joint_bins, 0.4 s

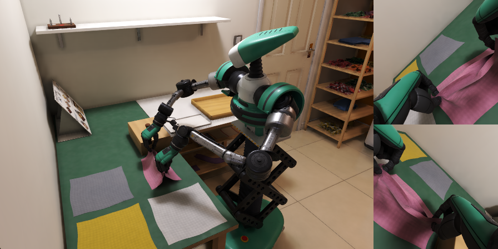R joints 69 45 -72 105 43 -66 49, 554 -113 71, 0 0 -100, 97 22 0, 0, tips 11 38 123, 17 52 124, 6 45 63, -10 43 56, -22 42 51. L joints 60 35 -63 105 31 -81 57, 545 81 70, -1 1 -100, -100 4 1, 0, tips 15 -40 123, 16 -54 124, 7 -45 63, -10 -42 56, -22 -42 51. Torso joints 245. Base. Camera 801 1001 815, -33 -82 -47, -93 37 0

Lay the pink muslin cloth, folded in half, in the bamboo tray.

140 130 129 133 139 119 127 0 128 128 129 128 128 128 128 128 128 128 128 128 128 128 128 139 129 130 133 139 118 127 0 128 128 128 128 128 128 128 128 128 128 128 128 128 128 128 128 128 128 128
